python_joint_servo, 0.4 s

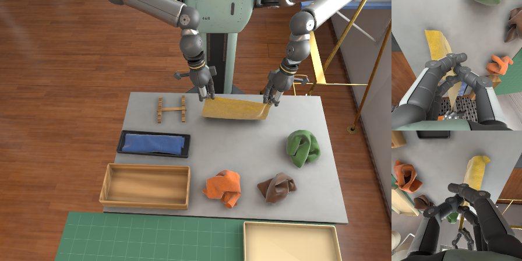R joints 127 23 -110 98 -65 28 -11, 558 -39 1004, 14 22 -97, -99 0 -14, 0, tips 0 4 142, 23 -6 143, 0 16 150, -23 -3 143. L joints 132 45 -120 107 -66 25 -28, 554 209 980, 16 -22 -96, 99 0 16, 0, tips 0 1 143, 23 8 142, 0 -12 150, -23 7 143. Torso joints 608. Base. Camera 1269 -16 1870, -54 -6 -84, -5 100 -4
right.servo_j([2.211, 0.408, -1.914, 1.716, -1.135, 0.481, -0.198])
right.gripper.move(0.000)
right.move_thumb(0.000, 0.004, 0.142)
right.move_index(0.023, -0.006, 0.143)
right.move_middle(0.000, 0.016, 0.150)
right.move_ring(-0.023, -0.003, 0.143)
left.servo_j([2.298, 0.791, -2.097, 1.862, -1.151, 0.444, -0.485])
left.gripper.move(0.000)
left.move_thumb(0.000, 0.001, 0.143)
left.move_index(0.023, 0.008, 0.142)
left.move_middle(0.000, -0.012, 0.150)
left.move_ring(-0.023, 0.007, 0.143)
torso.move(0.608)
base.move(0.000, 0.000, 0.000)

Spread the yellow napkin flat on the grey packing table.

right.servo_j([2.152, 0.330, -2.000, 1.568, -1.084, 0.485, -0.281])
right.move_thumb(0.000, 0.014, 0.136)
right.move_middle(0.000, -0.002, 0.143)
right.move_ring(-0.023, -0.004, 0.142)
left.servo_j([2.199, 0.704, -2.129, 1.707, -1.109, 0.434, -0.555])
left.move_thumb(0.000, -0.011, 0.136)
left.move_index(0.023, 0.009, 0.143)
left.move_middle(0.000, 0.007, 0.143)
left.move_ring(-0.023, 0.008, 0.143)
